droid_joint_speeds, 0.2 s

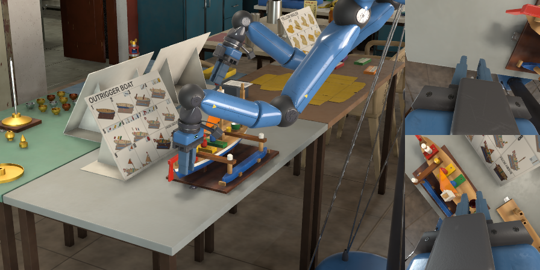R joints -40 42 86 11 -101 -19, 550 224 274, 23 42 -88, 89 -45 2, 17. L joints 56 33 79 4 -109 -55, 402 660 129, 9 0 -100, -1 -100 0, 24. Torso joints 685. Base. Camera -560 2189 901, 48 -81 -35, -86 -51 0

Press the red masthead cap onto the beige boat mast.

[-0.32, 0.20, 0.06, -0.22, -0.22, 0.39, 0.91, 0.00, 0.00, 0.00, 0.00, 0.00, 0.00, 0.75, 0.000, 0.000, 0.000, 0.00]
